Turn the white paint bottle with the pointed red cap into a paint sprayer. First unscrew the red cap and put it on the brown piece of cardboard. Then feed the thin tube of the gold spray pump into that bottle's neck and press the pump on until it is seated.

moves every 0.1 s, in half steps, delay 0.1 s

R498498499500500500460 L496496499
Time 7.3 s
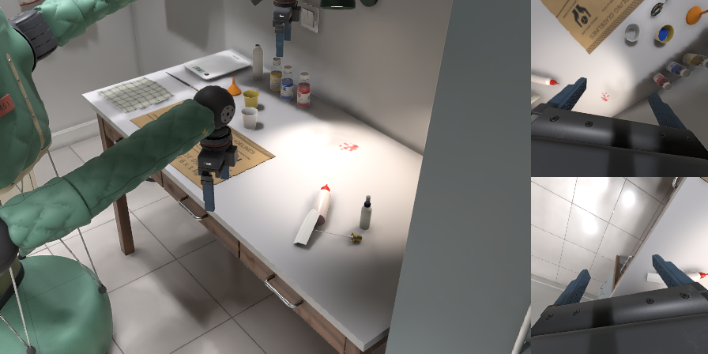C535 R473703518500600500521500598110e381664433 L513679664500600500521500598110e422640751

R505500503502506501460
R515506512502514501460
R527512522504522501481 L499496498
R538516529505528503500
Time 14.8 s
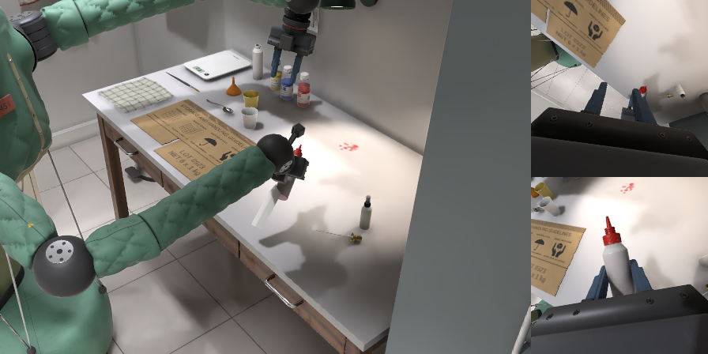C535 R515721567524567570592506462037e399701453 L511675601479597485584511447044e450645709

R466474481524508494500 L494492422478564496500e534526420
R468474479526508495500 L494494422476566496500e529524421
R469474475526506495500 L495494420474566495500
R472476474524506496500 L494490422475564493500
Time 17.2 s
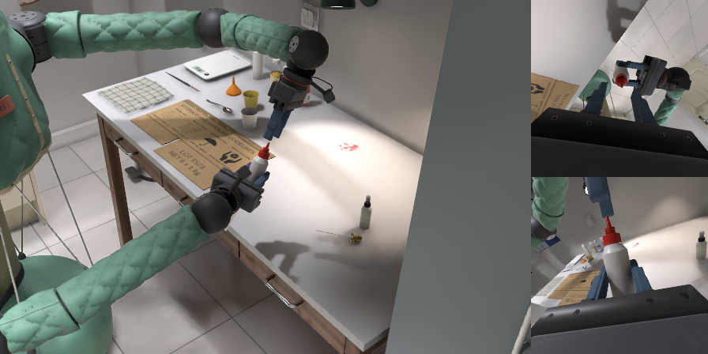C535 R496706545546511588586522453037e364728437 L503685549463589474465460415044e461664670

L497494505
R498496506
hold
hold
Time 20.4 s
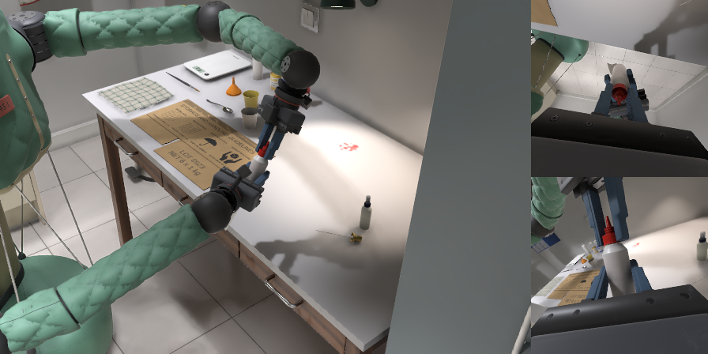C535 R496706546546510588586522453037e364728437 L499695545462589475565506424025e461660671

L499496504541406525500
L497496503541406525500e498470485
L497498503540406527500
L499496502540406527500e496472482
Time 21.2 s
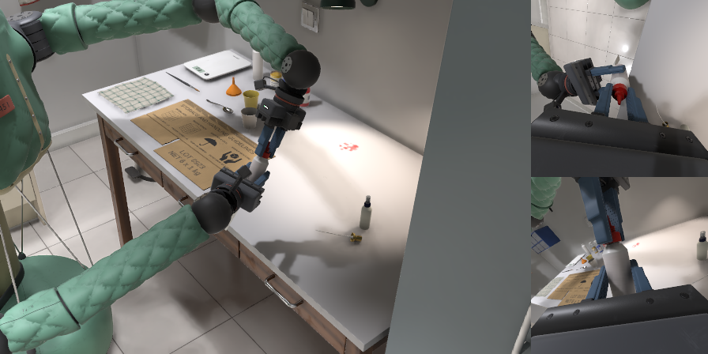C535 R497706546546510588586522453037e364728437 L499695545462589474556544570025e458641671

L499498502540406527500
L499496502541408525500e493468473
L497498503541406525500
L497496503540406527500e494470469
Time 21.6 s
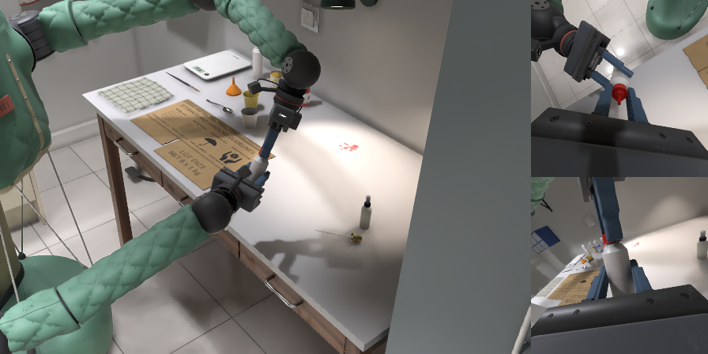C535 R497706546546510588585522453037e364728437 L499695545462589474486522597025e456632670

L499496504540408527500
L499496504540406527500e491466464
L497498503541408525500
L497496503541408525500e488464460
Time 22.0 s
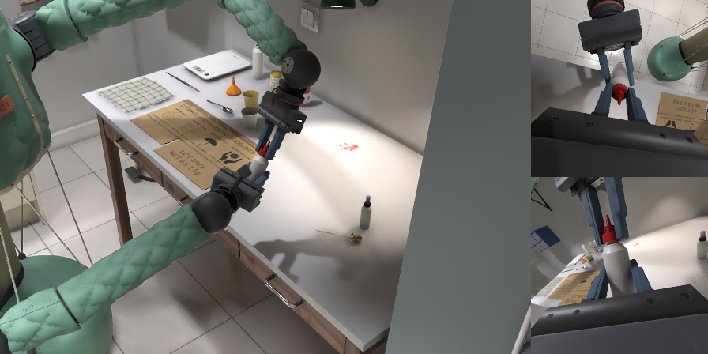C535 R497706546546511588585522453037e364727437 L499695546462589474424486564025e453622666

L497496503538410527500
L497496503533424523500e504508476
L499498504526440517510e517540492
L499500504514468510508
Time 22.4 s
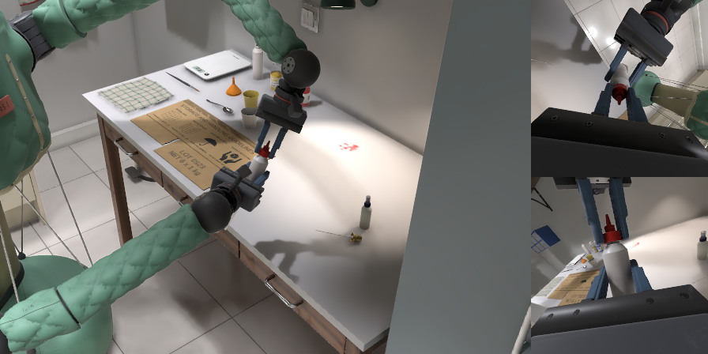C535 R496706546546511588586522453037e364727437 L499695545463589475408462502025e452619665

hold
hold
L496494501499504498500
L498496501489524493500
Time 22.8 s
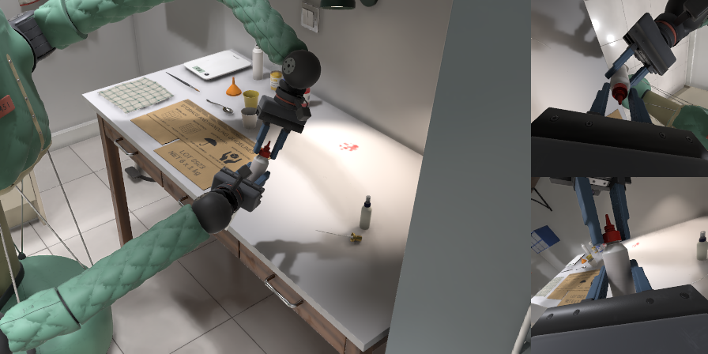C535 R497706546546511588585522453037e364727437 L499695546462589475409459492033e452619665

L499496504479548486500
L501498504470570480500
L499498504463586476500e521560499
L498498501459594475500
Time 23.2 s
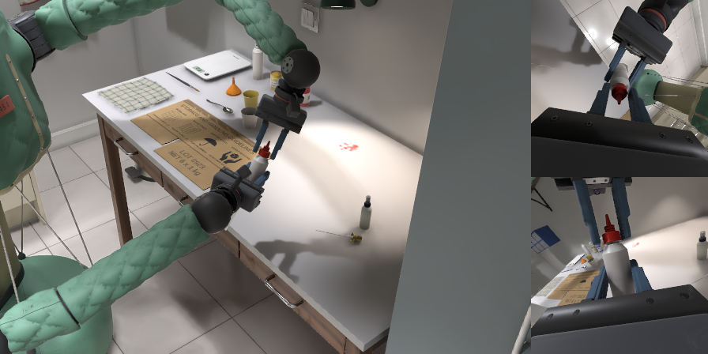C535 R497706546546511588585522453037e364728437 L499695546463589475411473536033e455627668

R498496501 L498496501462594473500e518560494
L497498503462594473500
L498496501461592475500e514556493
L498498501459592475500
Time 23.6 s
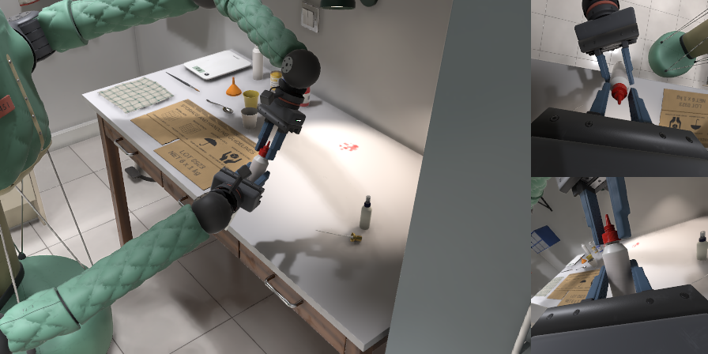C535 R497706546546511588585522453037e364727437 L499695546462589475449502586033e457636670

L498496501460594473500e511550490
L499498504462592473500
L498496501461592475500e510550486
L498498501459594475500
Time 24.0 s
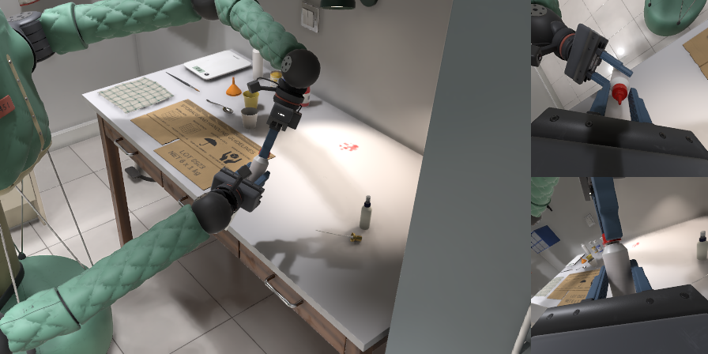C535 R497706546546511588585522453037e364728437 L499695546462589475529537588033e459647672

L497498503460594473500e507544488
L499498504460596473500
L498496501460594473500
L498498501462592473500e507544481
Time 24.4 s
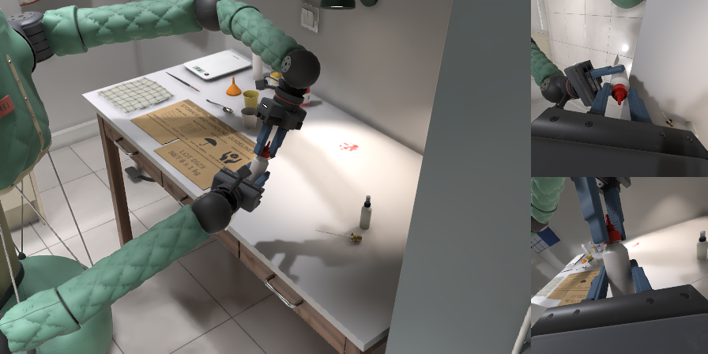C535 R497706546546511588585522453037e364728437 L499695546462589475583545533033e461656672

L499498504462594473500
L498496501460596473500e503538482
L498498501460596473500
L498496501460594473500e503536482
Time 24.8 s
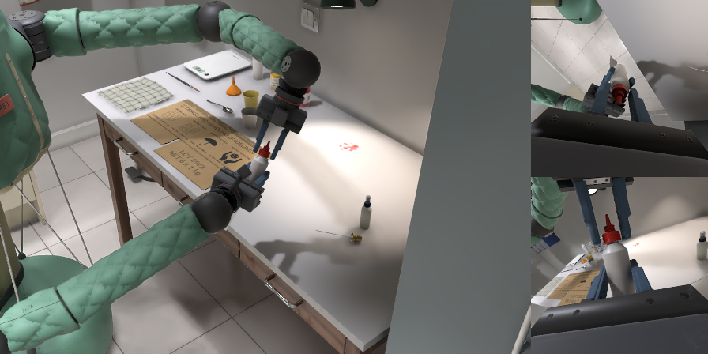C535 R496706546546511588585522453037e364728437 L499695546463589475587525458033e461663671

L498496501459594475500
L497496503460596473500e504536478
L497498503460594473500
L497496503462592473500e501530482
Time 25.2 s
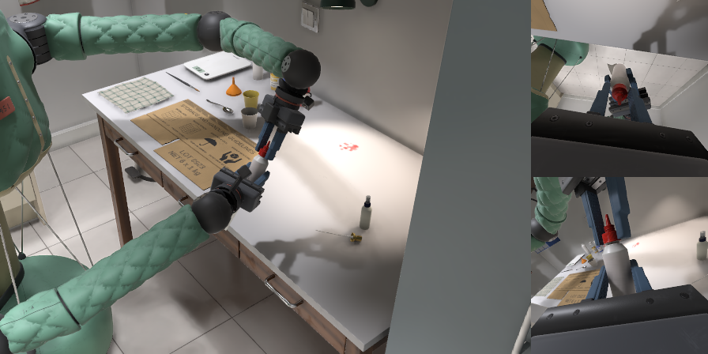C535 R497705546546510588586522453037e364727437 L499695546462589475537490408033e462669670

L498500501461590475500
L498496499466580479500e502520478
Re508506508 L499498502474560483500
L499494502484534490500e500516484
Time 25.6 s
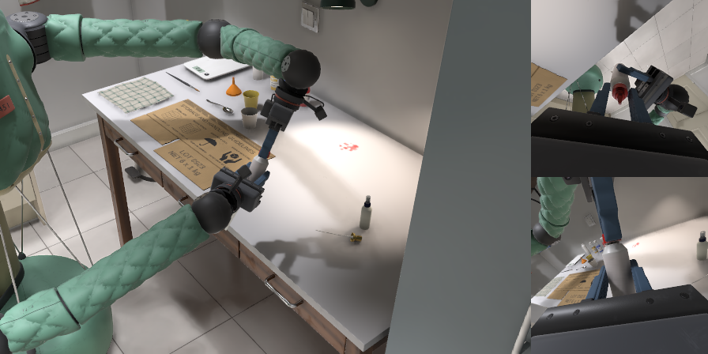C535 R497706546546511588585522453037e364728436 L499695545462589475474464411033e462672669

hold
hold
L499496502500498500489
hold
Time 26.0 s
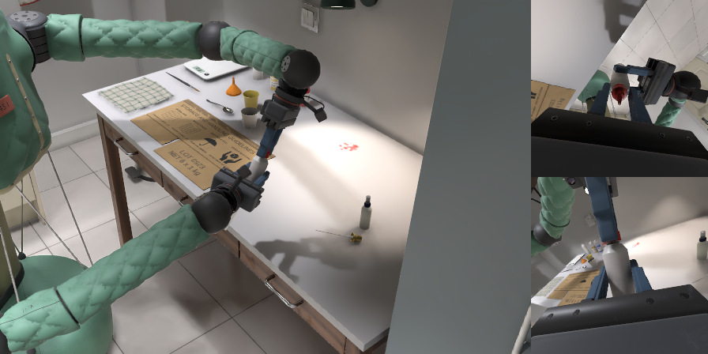C535 R497706546546511588586522453037e364727437 L499695545462589475464461415033e462674669

L497496503500500500500
hold
hold
hold
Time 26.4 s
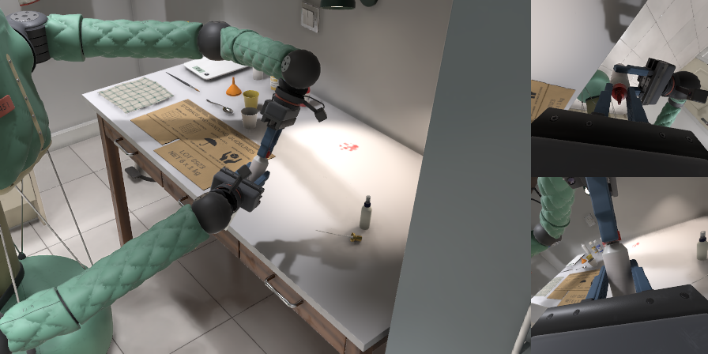C535 R496706546546511588586522453037e364727437 L499695545462589474465461415025e462674669

L499496504511476507495
L499496504521450514500
Re506508508 L497496503530430520500e501482490
L498496501537414524500
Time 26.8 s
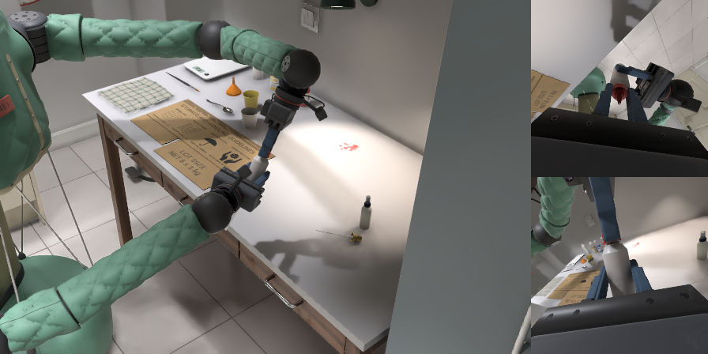C535 R497706546546511588586522453037e364727437 L499695546462589474490468406025e462671670

Re506508508 L498496501541406525500e501478490
L497496503538408527500
L499496504538408527500e501480488
L499496504540406527500
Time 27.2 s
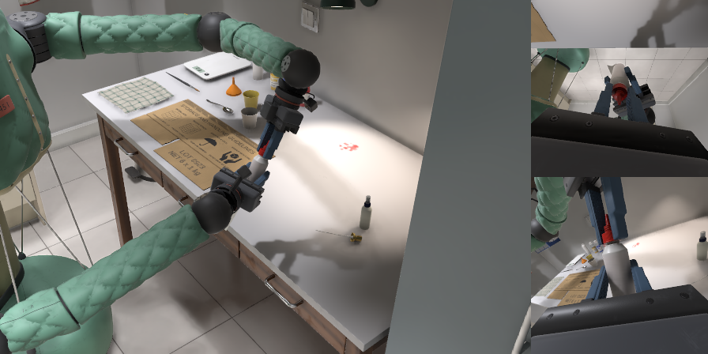C535 R496706546546511588586522453037e364727437 L499695545462589474559501419025e461665671

L497496503541408525500e499472489
L497496503541408525500
L499496504540406527500e500474485
L499498504540408527500
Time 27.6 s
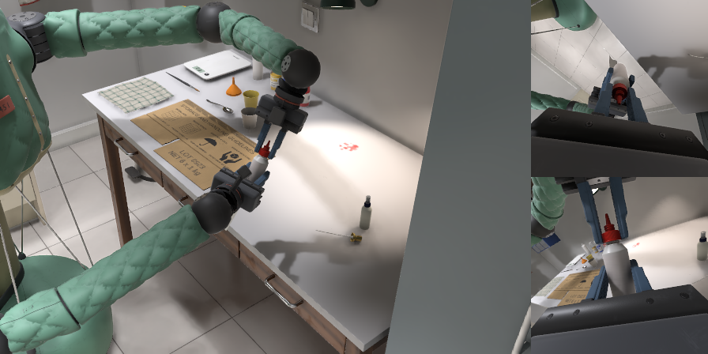C535 R496706546546510588586522453037e364727437 L499695545462589475592534481025e461658672

L499496504540406527500e497472487
L497496503541406525500
L497496503543404526500
L498496501540406527500e499474479
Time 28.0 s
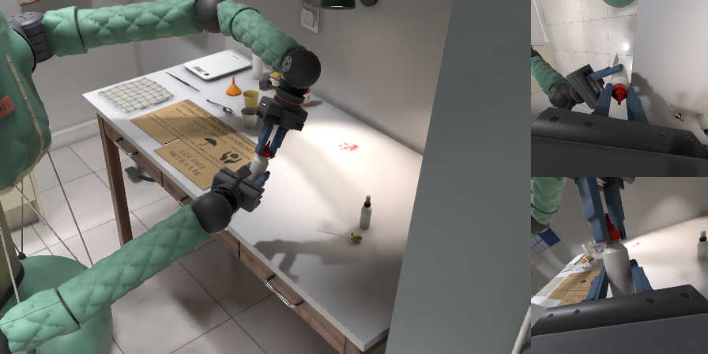C535 R497706546546510588586522453037e364728437 L499695546462589474576546546025e460652672

L499496504540406527500
L499496504540406527500e497470479
L497498503540406527500
L497496503541406525500e496470476
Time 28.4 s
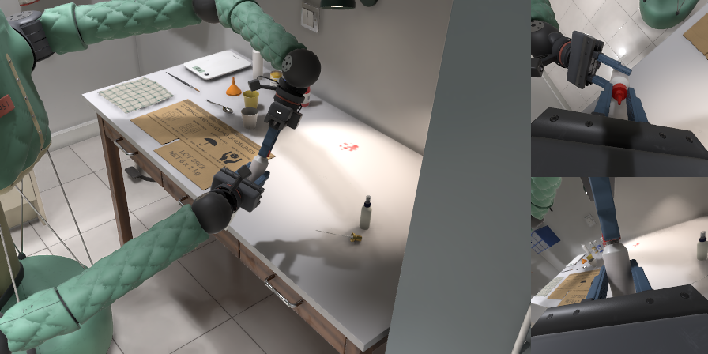C535 R497706546546510588585522453037e364727437 L499695546462589474505530595025e459642672

L497496503542406528500e492464475
L497496503540406527500
L498496501541408525500e493468471
L499496504540410527500
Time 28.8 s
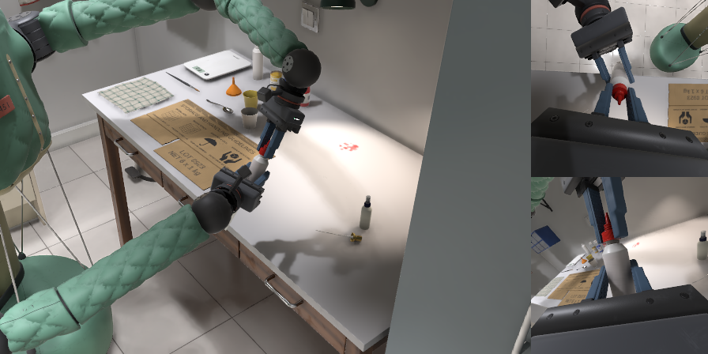C535 R496706546546510588586522453037e364727437 L499694546462589474444500583025e457635671

L499494504534422521500e495476472
L499494504524438517500
L501490504514466510500
L501492504
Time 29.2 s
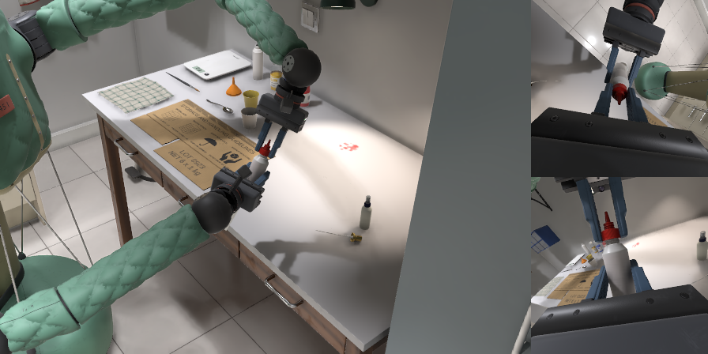C535 R496706546546510588586522453037e364727437 L499694546462589474410471531025e454626668

hold
hold
hold
L508474510e500502485
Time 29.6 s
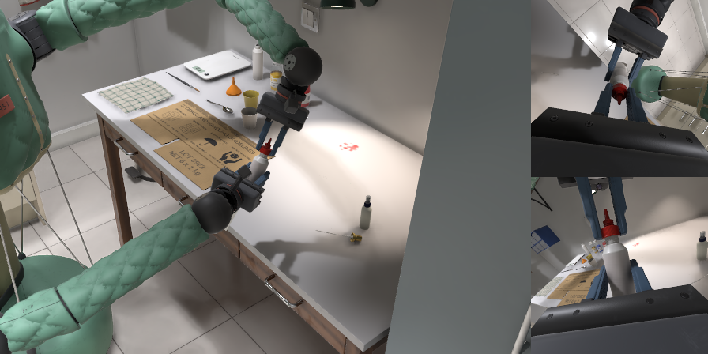C535 R497706546546511588585522453037e364727437 L500693546462589475410470530025e454626668

L513456520499502498500
L507462537496514491500
L493484556493528486500
L479504577491542481500e497508557
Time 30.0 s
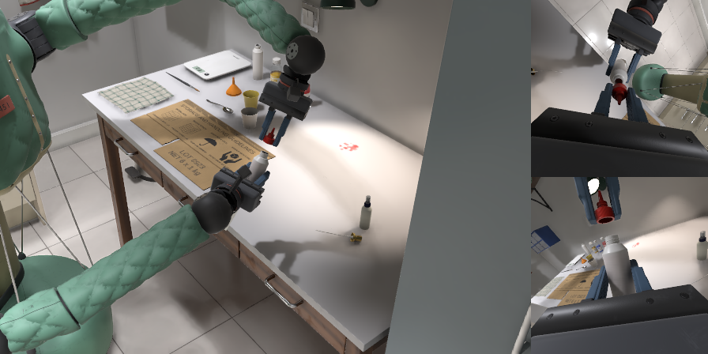C535 R496706546546510588586522453037e364727436 L501687551464590476411474537025e453623674

L467522591490552475500e492510575
L462530595491558473500e490518582
L459534592492560475500e491524578
L458538586494558478500e489522572
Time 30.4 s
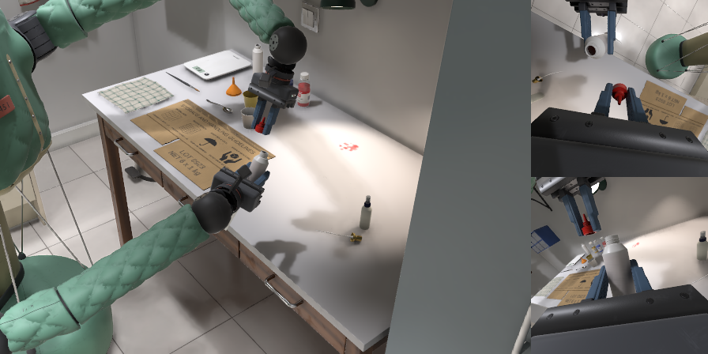C535 R496706546546511588585522453037e364727436 L495692570473595481429494571025e449624694

L456544581495556478500e488526569
L453548576497554479500e489532563
L450552570499552481500e489532555
L446560562500552484500e491534547
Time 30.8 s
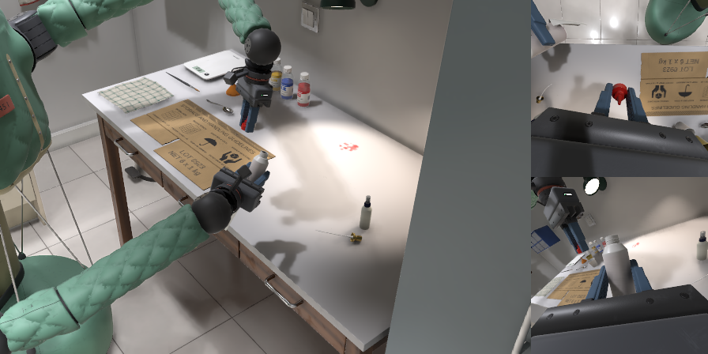C535 R497706546546511588585522453037e364727437 L485703588483598488465506594025e445628711

L444564555502550486500e493534542
L443564551502548486500e492530537
L441566549502546486500e491528533
L441568549504548486500
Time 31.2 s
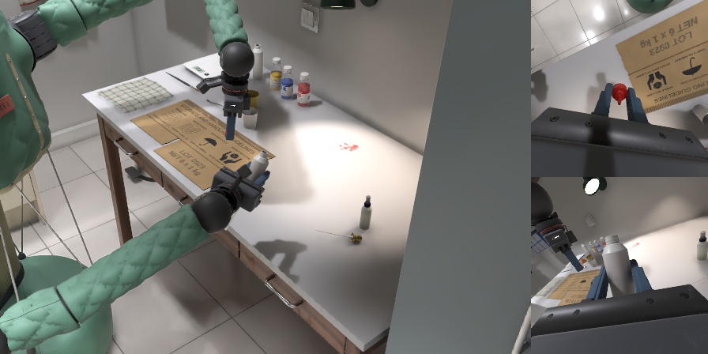C535 R497706546546511588586522453037e364727437 L473718600492599493504507600025e441633722

L444566547505546489500
L451568543505540491500
L458570534505534491500e503532511
L473568522503520495500e509528496
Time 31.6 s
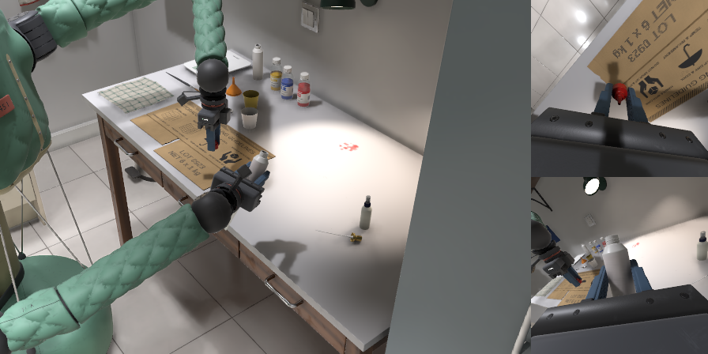C535 R497706546546511588585522453037e364727437 L461734609499600498537502593025e439640729

L487566511502510499500
L495560505
L498552501
L498536499
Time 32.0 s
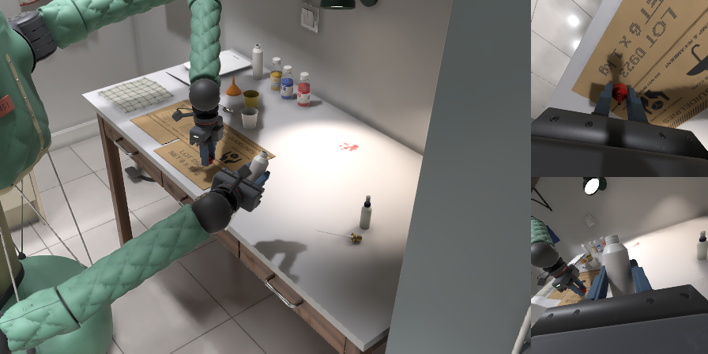C535 R497706546546511588585522453037e364727437 L459748611500600500544500590025e442646727

L498522499501500498517
L498508499
hold
hold
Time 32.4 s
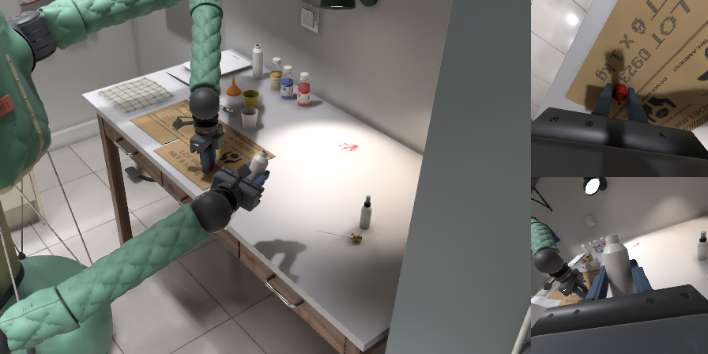C535 R496706546546511588586522453037e364727437 L459752611501600500544500590040e442648727

L498506501
hold
hold
hold
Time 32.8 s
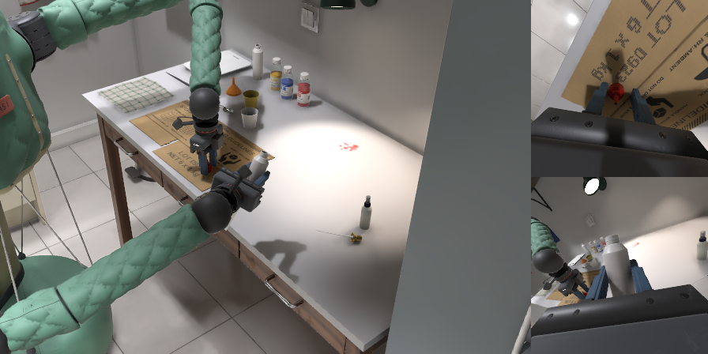C535 R497706546546511588585522453037e364728437 L459752611501600500544500590041e442648727

L498480501e501490496
L500454500e497476497
L514434493498510499500e497476497
L533436486499524498500e503482488
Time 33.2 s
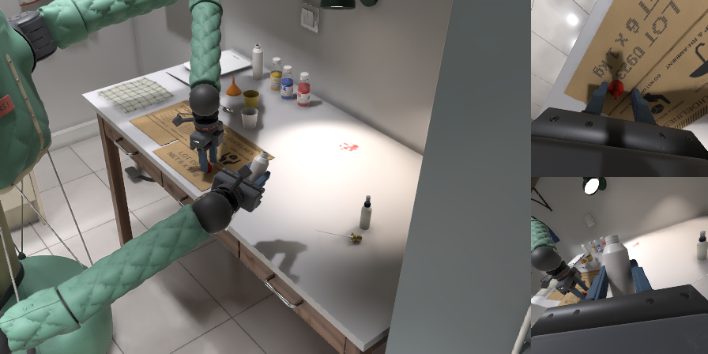C535 R497706546546511588585522453037e364727437 L460746611501600500545500589042e441643727

L561460473501542498500e518490463
L585486463503558497500e531506444
L594496457501564496500e533510438
L595496455501564496500
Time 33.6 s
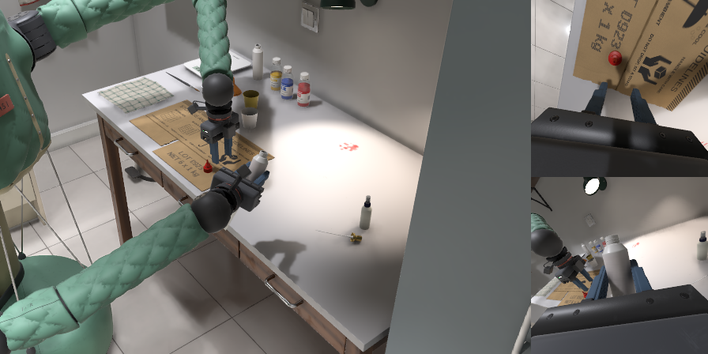C535 R497706546546511588585522453037e364727437 L475739604502600500573498568042e445642719

L594496457502566494500
L592496456502566494500e532518434
L592496452502566494500
L589496447504566493500
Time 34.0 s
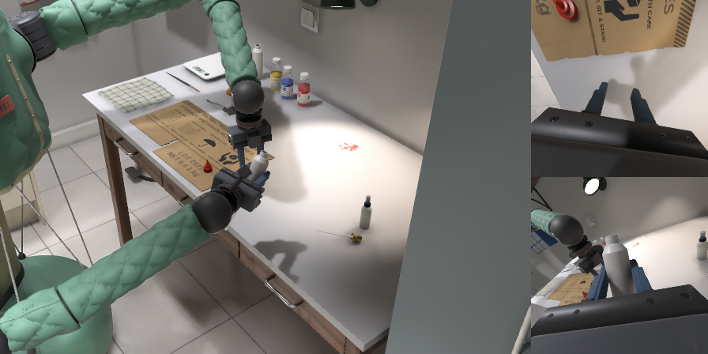C535 R497706546546511588585522453037e364727437 L496739595505600500597496525042e451644706

L587498445504568493500e533530414
L584498442503566495500e530526413
L579498438505564495500e526528410
L575498435506566493500e526536403
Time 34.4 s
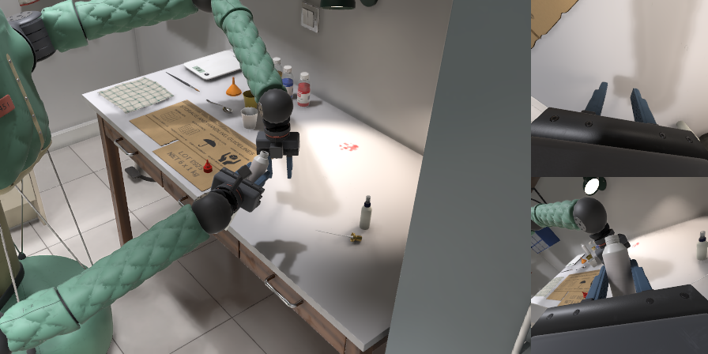C535 R497706546546511588585522453037e364727437 L515739582507600500597493475042e457648689

L572496430506566493500e524538397
L570498425506566493500e518536393
L567498421506566493500e514536386
L565498420506566493500e511544381
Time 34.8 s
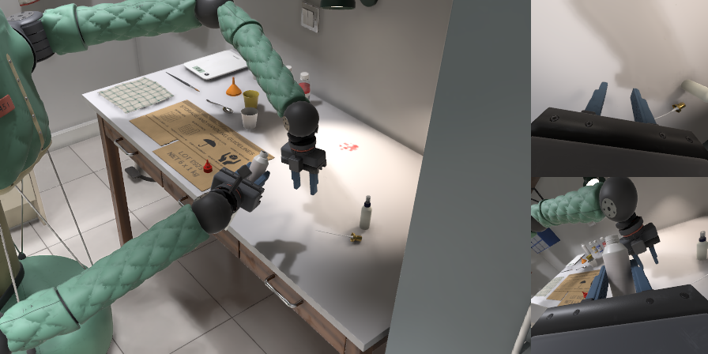C535 R497706546546511588585522453037e364727436 L529739568510599500576492436042e460652674

L561498419508564494500e504548375
L562498417508566494500e499552363
L560498417508564494500e491554357
L556496424508560494500e483554355
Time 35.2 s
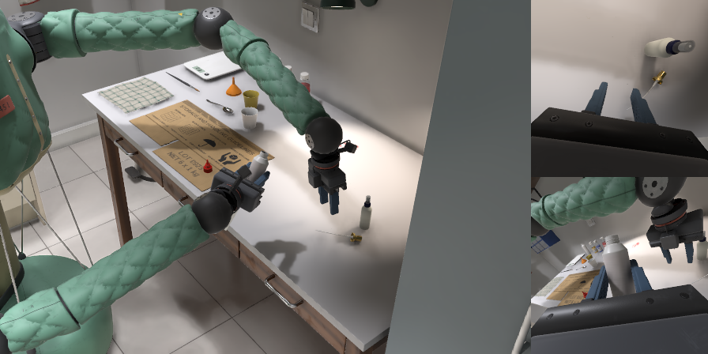C535 R497706546546511588585522453037e364727436 L545739547513599500530496405042e460661643

L542498443505546495500e477546376
L529496462503532495500e479540401
L515496483503516497500
hold
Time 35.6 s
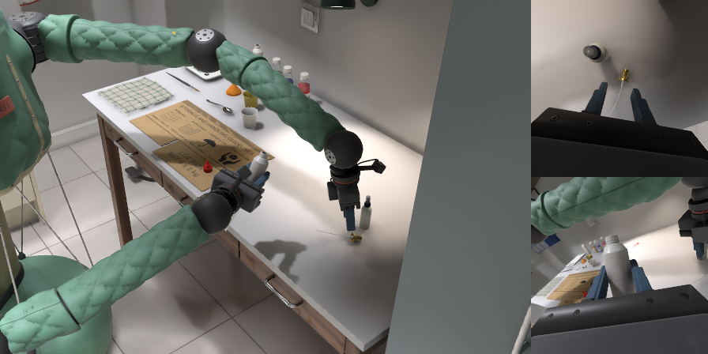C535 R497706546546511588586522453037e364727436 L554739536515599499501499400042e458665629

hold
hold
hold
L500516500501502498494
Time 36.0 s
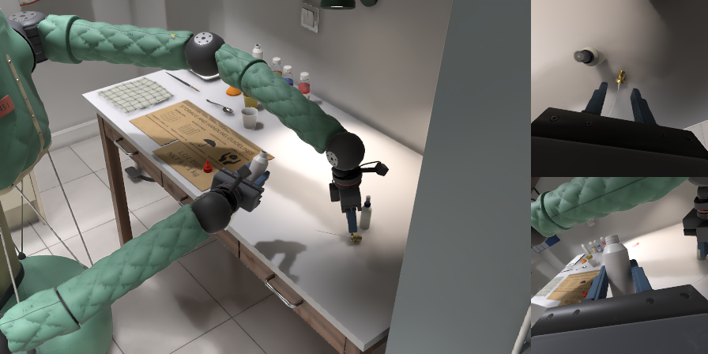C535 R496706546546511588585522453037e364727436 L554739535516599500499500400042e458665627

L502538499
L504546499
L505542503
L501530502
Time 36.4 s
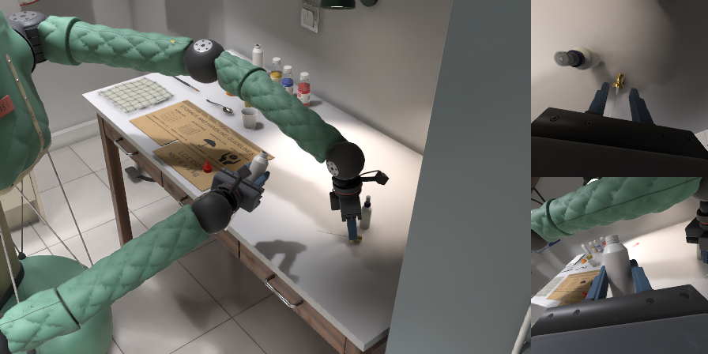C535 R497706546546511588585522453037e364727437 L556748535516599500498500400036e457672623

L499518504
L497506503
L497498503
L497498503498502499484
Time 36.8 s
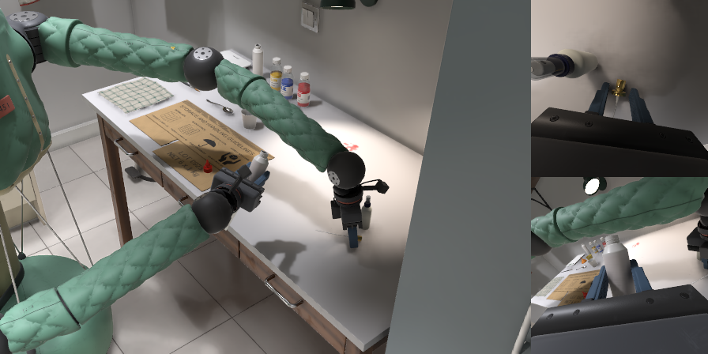C535 R496706546546511588586522453037e364727436 L556752535516599500498500400036e456674623

hold
L497498503500500500500
hold
hold
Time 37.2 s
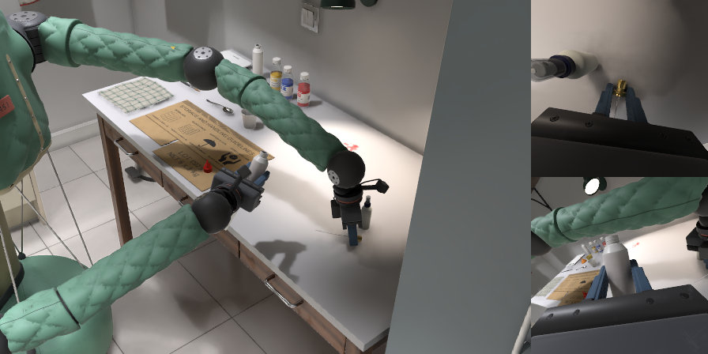C535 R496706546546511588586522453037e364727437 L556752535516599499498500400023e456674623

hold
L496472501501500498496
L495444503499500498500e496486482
L493424511495500495500e504466507
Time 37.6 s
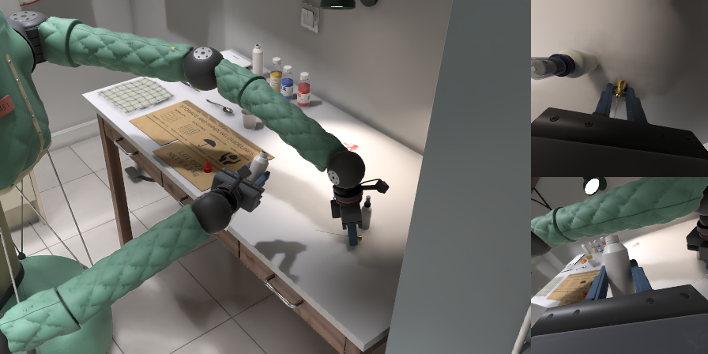C535 R497706546546511588585522453037e364727436 L556749534517599500498500400023e457670625

L490420516492502492500
L490430528488502484500
L488444538483504477500
L485456541480504474500
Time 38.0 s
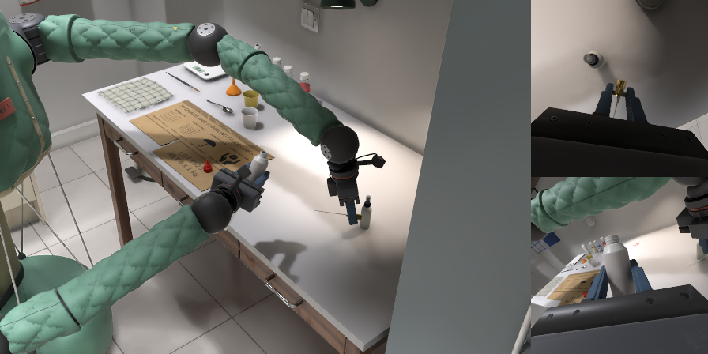C535 R496706546546511588586522453037e365728436 L554733539527596493496493400023e460657645

L485456541478504473500
L484456543478506473500
L484454543479506472500e496480592
L481454540479506472500
